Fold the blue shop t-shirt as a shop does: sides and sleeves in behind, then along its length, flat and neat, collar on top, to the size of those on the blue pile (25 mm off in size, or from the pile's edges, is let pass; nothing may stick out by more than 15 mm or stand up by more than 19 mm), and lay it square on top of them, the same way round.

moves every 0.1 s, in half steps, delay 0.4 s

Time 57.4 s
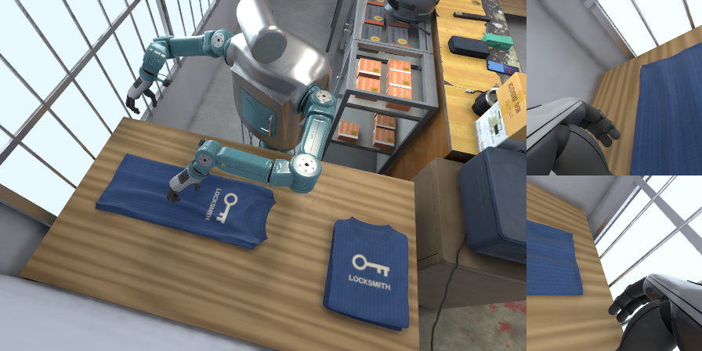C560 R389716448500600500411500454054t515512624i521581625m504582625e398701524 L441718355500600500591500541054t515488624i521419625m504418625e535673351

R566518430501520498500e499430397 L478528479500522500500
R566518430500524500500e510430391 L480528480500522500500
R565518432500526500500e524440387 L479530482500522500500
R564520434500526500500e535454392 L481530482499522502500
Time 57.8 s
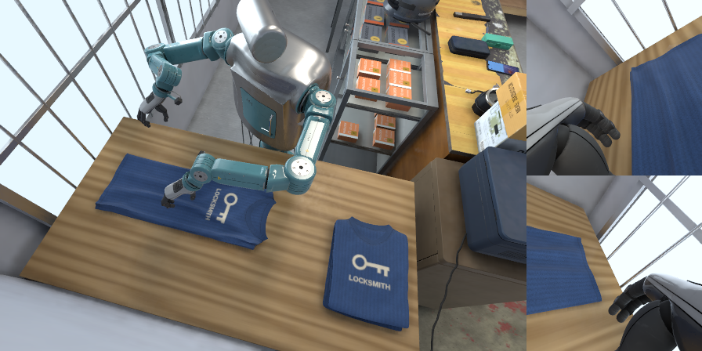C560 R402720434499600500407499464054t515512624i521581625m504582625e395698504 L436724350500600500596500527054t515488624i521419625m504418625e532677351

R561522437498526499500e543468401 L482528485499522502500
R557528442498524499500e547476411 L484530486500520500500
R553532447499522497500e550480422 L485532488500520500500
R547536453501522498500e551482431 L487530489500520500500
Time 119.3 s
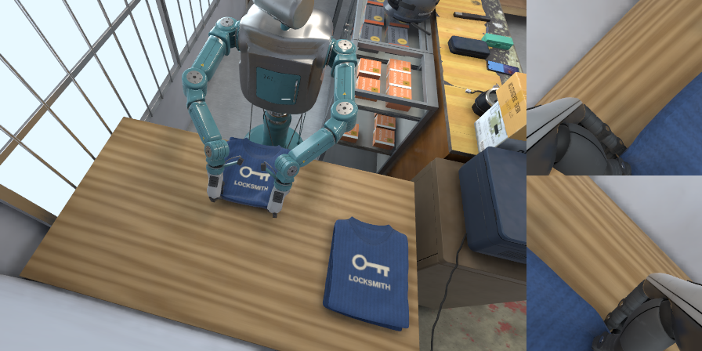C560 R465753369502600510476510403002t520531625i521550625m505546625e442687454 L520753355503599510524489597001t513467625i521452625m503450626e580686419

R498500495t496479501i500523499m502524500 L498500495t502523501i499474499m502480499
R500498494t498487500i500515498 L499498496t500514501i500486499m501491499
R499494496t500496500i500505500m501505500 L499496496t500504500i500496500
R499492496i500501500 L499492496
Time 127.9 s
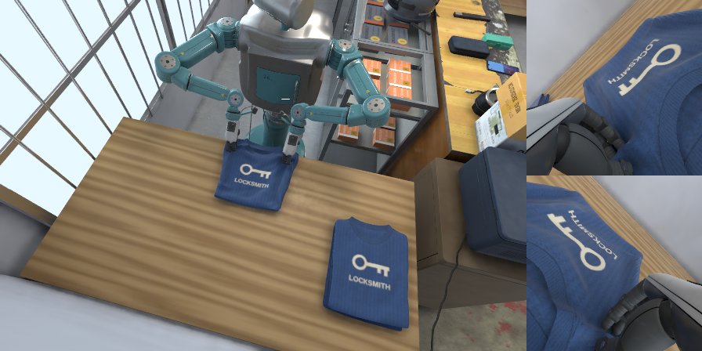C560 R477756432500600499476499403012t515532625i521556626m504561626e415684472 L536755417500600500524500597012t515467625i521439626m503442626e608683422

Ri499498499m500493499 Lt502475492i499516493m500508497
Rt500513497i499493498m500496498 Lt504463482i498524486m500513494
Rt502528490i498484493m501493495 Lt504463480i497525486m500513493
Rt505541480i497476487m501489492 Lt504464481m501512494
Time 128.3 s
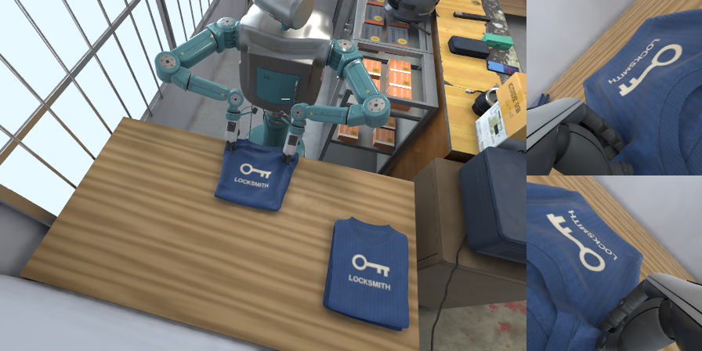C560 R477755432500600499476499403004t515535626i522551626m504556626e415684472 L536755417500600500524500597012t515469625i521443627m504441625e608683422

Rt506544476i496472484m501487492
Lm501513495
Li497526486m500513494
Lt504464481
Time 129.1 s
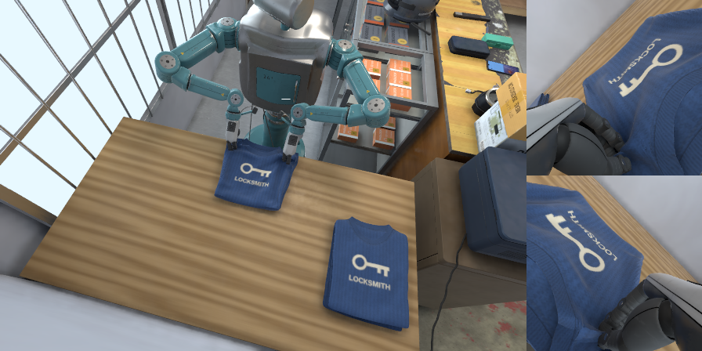C560 R477756432500600500476500403000t515538625i522550625m508551624e415684472 L536756418500600500524500597002t516463624i522445625m505445625e608683422

Li497528486m503512494
hold
hold
Lt504462480m502513494
hold
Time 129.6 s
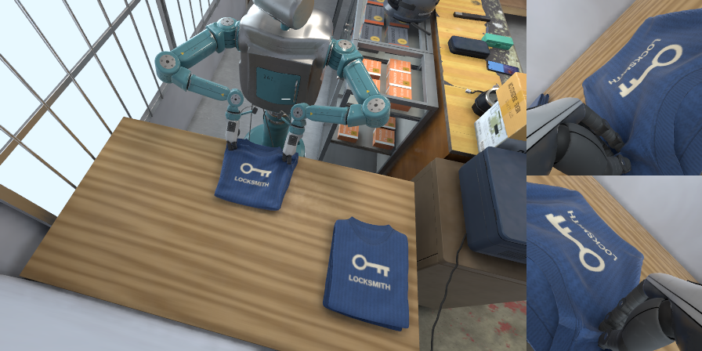C560 R477756432500600500476500403000t514538625i522549625m508551624e415684472 L536756418500600500524500597002t516463624i521445626m502446624e608683422

Li497528485
Lt505461479m504512494
Li497528485
hold
Lm501513493
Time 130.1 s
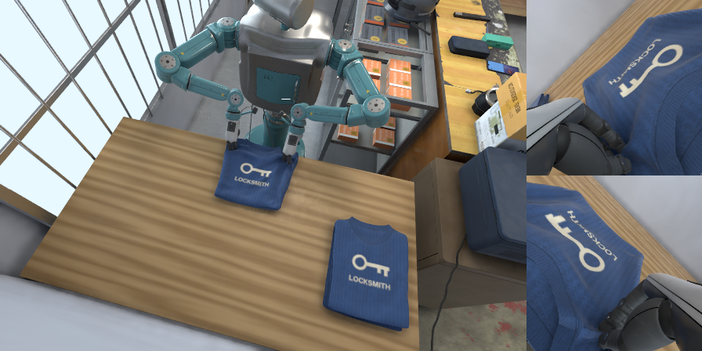C560 R477756432500600500476500403000t514538625i522549625m508551624e415684472 L536755417500600500524500597002t516464624i522446626m501447625e608683422

hold
hold
hold
hold
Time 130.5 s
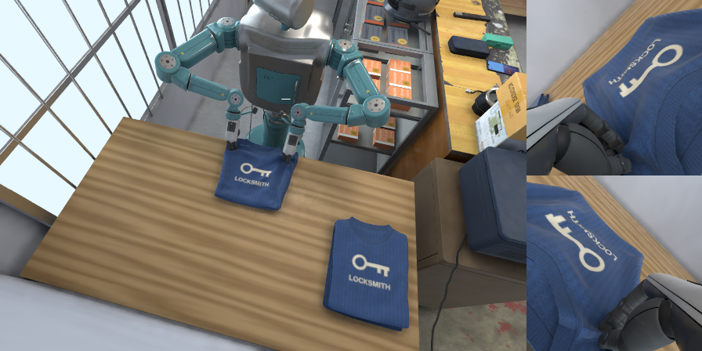C560 R477756432500600500476500403000t514538625i522549625m508551624e415684472 L536755418500600500524500597002t516464624i521446626m505447625e608683422

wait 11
R498502499
R498498499 L500498500
R499492497 L501492498
R497482497 L499484496
R498474495m497489494 L499474496
R498468493 L498468493498500499500
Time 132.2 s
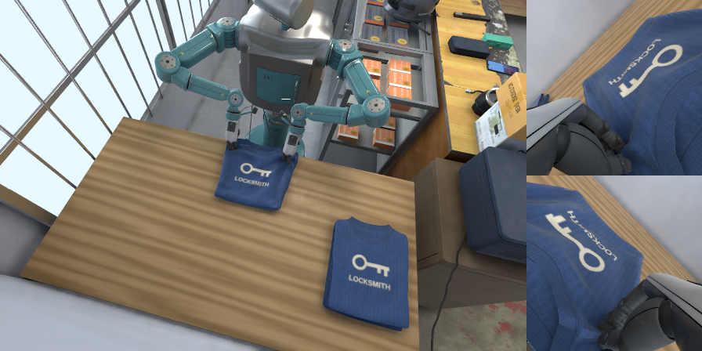C560 R477756432500600500476500403000t514538625i522550625m508551624e415684472 L536755418500600500524500597002t516464624i521446626m503447625e608683422

R497466490498500499500 L499466491
R496466488497500501500m499488494 L498466487497500501500e503476503
R496468488496500501500 L497468486496500501500e504474501
R496472488496500501500 L498470487496500501500e501482503
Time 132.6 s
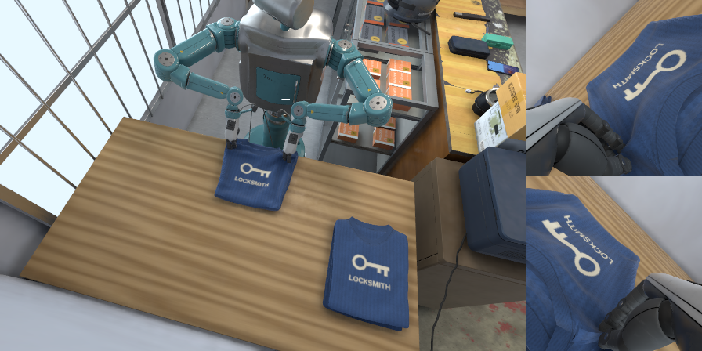C560 R476751431500600500476500403000t514538625i522549625m506552624e414682473 L536751417500600500524500597001t516464624i521446626m503447625e609681422

R495476490496500501500 L498476489496500501500e504486501
R497482490 L499482491496500501500
R498488493497500501500 L500488494497500501500
hold
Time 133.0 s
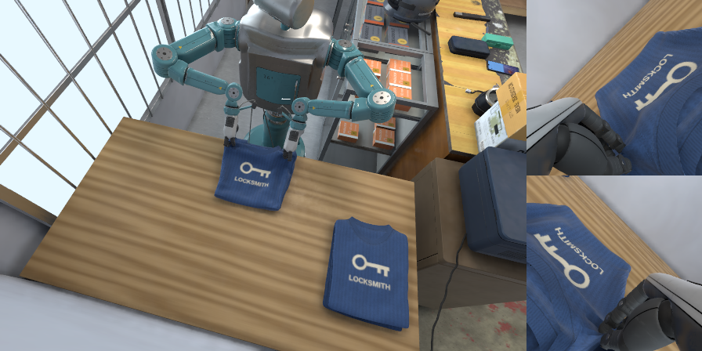C560 R476744429500600497476497403000t512539625i522548625m501551624e413678474 L535744414500600498524502597001t516463624i521446626m503448625e610676423

hold
R500500500
hold
hold
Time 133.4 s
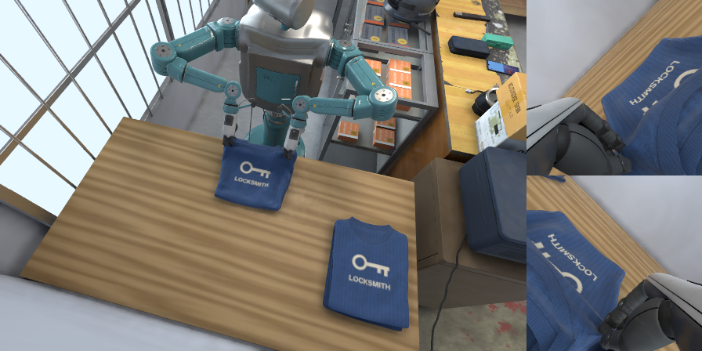C560 R475741427499600495476495403000t512539625i522548625m502551624e413676474 L535741412499600495524505597001t516463624i521446626m503447625e610674423

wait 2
R499502502 L501504503
R501506503502500501500 L502508507
R501512504 L502516511503500499500
R502516507503500499500e503502497 L503524514505500498500
R502520507504500499500 L505530515505500498500
R502520507504500499500 L503532514504500499500
R502520507504500499500 L502534511504500499500
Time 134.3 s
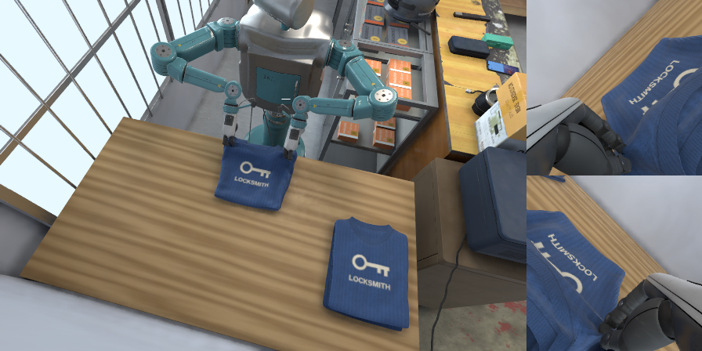C560 R475741427499600495476495403000t512539625i522548625m502551624e413676474 L535742413499600495524505597001t516463624i521446626m503447625e610674423

R502518507 L501532509e494516498
R502512505503500499500 L501526504e494510498
R501508504 L499518502
L499510502
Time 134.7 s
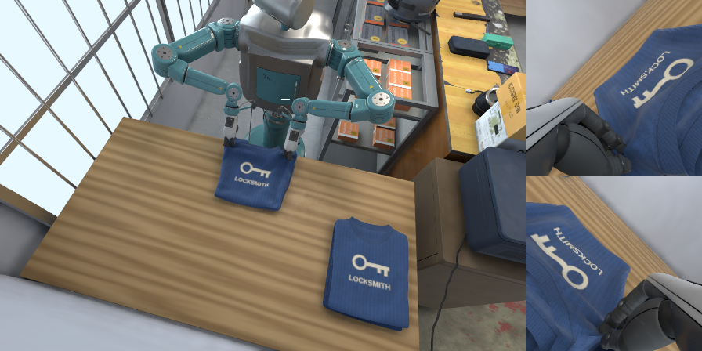C560 R476745429499600498476498403000t512539625i522548625m502551624e414677473 L536747416500600499524501597001t516463624i521446626m503447625e610678423

L500504500
hold
hold
hold
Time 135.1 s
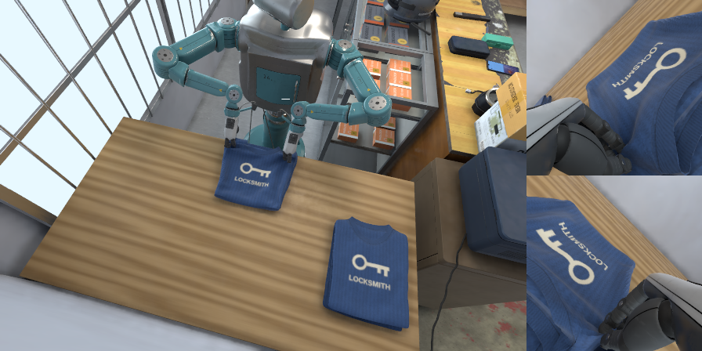C560 R476748430500600500476500403000t512539625i522548625m502551624e414679473 L536753417500600500524500597001t516463624i521446626m503447625e608681422

Lt504461480m502512494
Lt502473488i498517492m502504497
Lt500498498i500495499m501488500
Lt499517500i501483499m500484499
Lt500522500i503480499m500479500
Lt499522500i502480499m500483500
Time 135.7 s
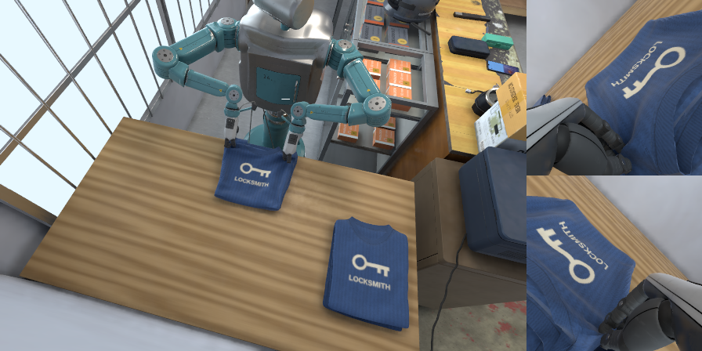C560 R476748430500600500476500403000t512539625i522548625m502551624e414679473 L536753417500600500524500597002t516463624i521446626m504447625e608681422

Lt500509500i501491500m500492501
Lt500501500i500498500
hold
Li500502500m500501500
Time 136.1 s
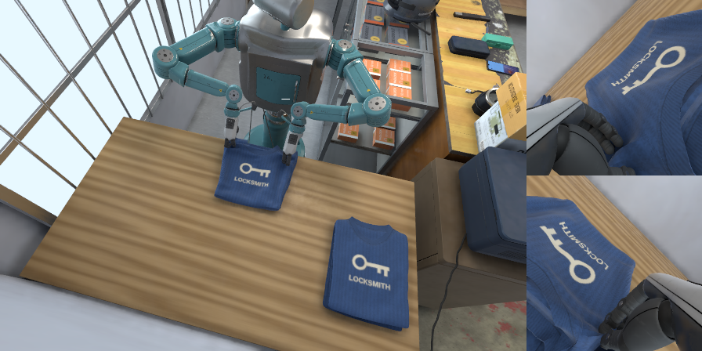C560 R476748430500600500476500403000t512539625i522548625m502551624e414679473 L536753417500600500524500597036t515479624i521428625m504428625e608681422

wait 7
L500496500
L500492500
L500488500
L500484500
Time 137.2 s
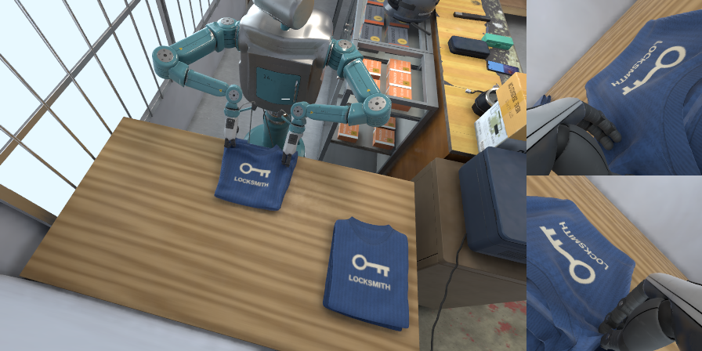C560 R476748430500600500476500403000t512539625i522548625m502551624e414679473 L536753417500600500524500597044t515483624i521424625m504424625e608681422

L500484500
L500488500
L500494500
hold
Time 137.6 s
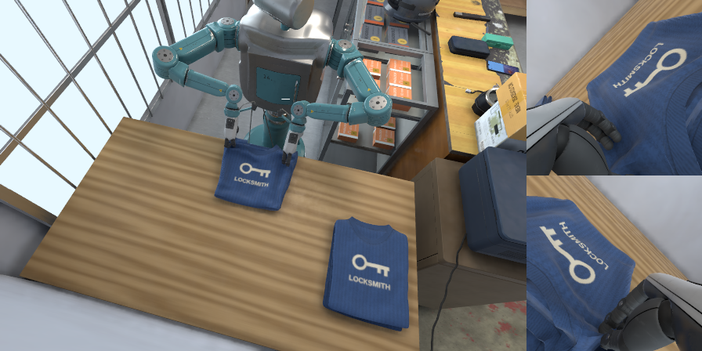C560 R476748430500600500476500403000t512539625i522548625m502551624e414679473 L536752417500600500524500597044t515483624i521424625m504424625e609680422

hold
hold
hold
hold
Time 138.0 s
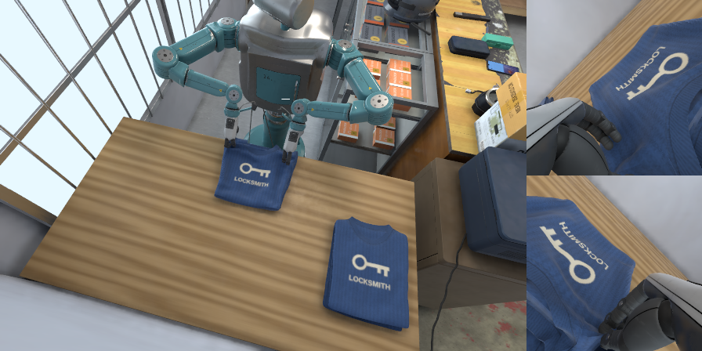C560 R476748430500600500476500403000t512539625i522548625m502551624e414679473 L536749417500600500524500597044t515483624i521424625m504424625e609679422

L491510501t500496500i500504500m500505500
L480518501
L480520501t500496500i500504500m500505500
L487516500t500497500i500504500m500505500
L496512501t500497500i500504500m500505500
L500508500t500497500i500504500m500505500
L500504500t500497500i500504500m500505500
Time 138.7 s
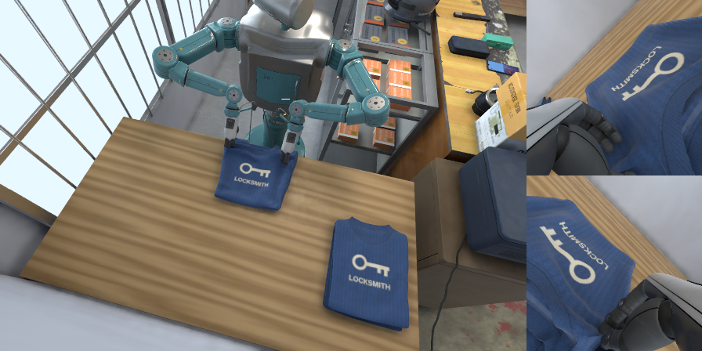C560 R476748430500600500476500403000t512539625i522548625m502551624e414679473 L533752417501600500524500597037t515480624i521428625m504428625e607680422

Lt500497500i500504500m500505500
Lt500496500i500504500m500505500
Li500504500m500505500
Lt500496500i500504500m500505500
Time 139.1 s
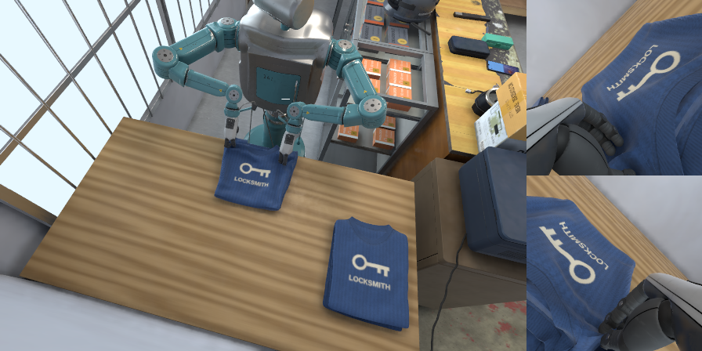C560 R476748430500600500476500403000t512539625i522548625m502551624e414679473 L532754417500600500524500597029t515477624i521432625m504434625e605682421

Lt500496500i500504500m500505500
Lt499496500i500504500m500505500
Lt499496500i500504500m500505500
Lt500495500i500505500m500506499
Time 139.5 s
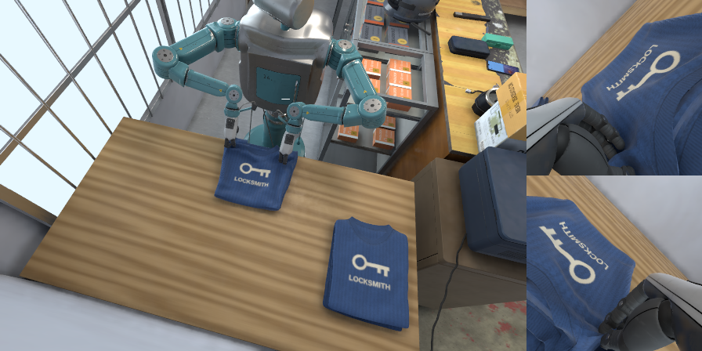C560 R476748430500600500476500403000t512539625i522548625m502551624e414679473 L532754417500600500524500597020t516473624i521437625m504440625e605683421

Lt500495500i500505500m500506499
Lt500494500i500505500m500506500
Lt500493500i500506500m500506500
Lt500492499i500506499
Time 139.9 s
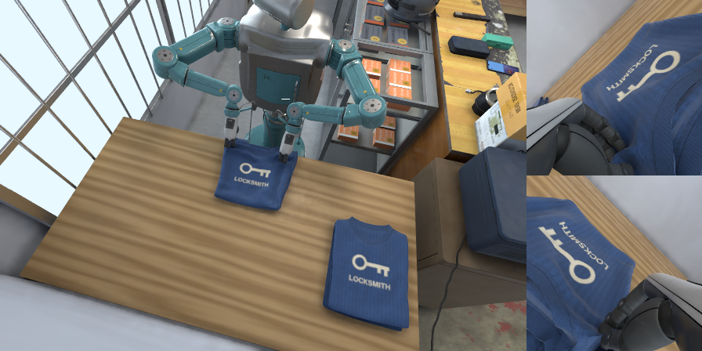C560 R476748430500600500476500403000t512539625i522548625m502551624e414679473 L532754417500600500524500597011t515470624i521442625m504445626e605683421

Lt500496499i500507499
Lt500487497i499507498m500506497
Lt502472490i498515493m501511494
Lt504459481i497524488m502515491
